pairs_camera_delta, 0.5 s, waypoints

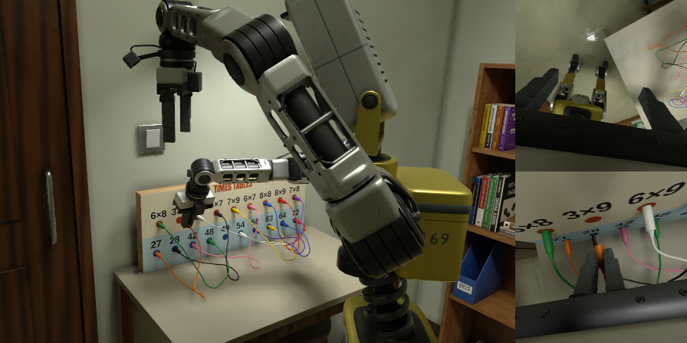R -217 158 1381, -30 75 58, 81 -12 57, 11. L -155 -80 872, -3 97 25, 9 -25 97, 110. Base. Camera 668, 3 -97 -25

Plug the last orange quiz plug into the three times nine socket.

R: position x=-8 y=-3 z=+9 rotation rx=-0.2 ry=+0.4 rz=-0.3 grip=-10 | L: position x=+0 y=+0 z=+0 | base forward=+0 left=+0 turn_left=+0.0
